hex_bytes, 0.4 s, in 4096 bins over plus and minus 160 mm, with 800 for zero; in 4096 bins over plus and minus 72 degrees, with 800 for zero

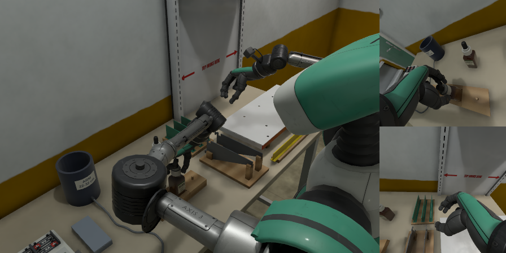R 119 559 1009, -45 87 -21, -44 0 90, 30, tips 15 24 125, 24 69 125, 7 69 125, -10 40 66, -21 39 59. L -60 649 743, 0 100 1, 100 0 -10, 30, tips 15 -25 125, 24 -70 126, 6 -70 126, -10 -40 66, -21 -39 60. Base. Camera 767, -2 56 83, 100 3 0

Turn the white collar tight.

800800800800800800AED80080080080080080080080080080080080080080080080080080080580477FE518008137F47F681F7FE7FD8467FE800800800800800800800800800
